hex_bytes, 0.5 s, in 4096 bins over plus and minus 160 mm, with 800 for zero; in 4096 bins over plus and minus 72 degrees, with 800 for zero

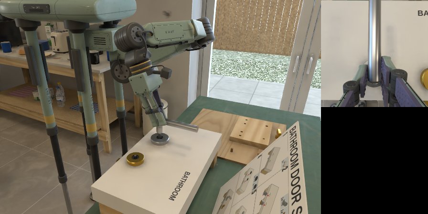R -2 335 639, 33 93 -17, -46 0 -89, 18. Base. Camera 529, 0 42 91, 100 1 0

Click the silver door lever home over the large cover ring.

7BD8008AD7FD8047FFF04800800800
